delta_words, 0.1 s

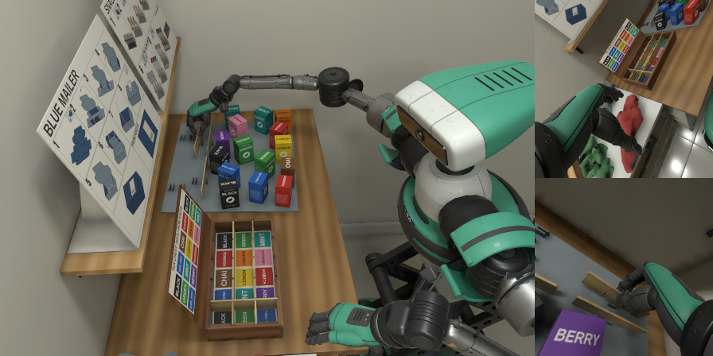R -247 957 1279, -13 99 -1, -99 -13 1, 0, tips 16 42 123, 24 54 126, 6 53 126, -10 40 60, -21 39 54. L 138 778 408, 0 100 1, 85 0 -53, 96, tips 15 12 123, 21 -106 124, 4 -106 125, -13 -107 122, -28 -104 102. Base. Camera 1026, -1 68 74, 100 1 0

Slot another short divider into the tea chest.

R right 4 up 28 near 15t507547466i493471483m497473481r500501497l500500499 L right 0 B500500500
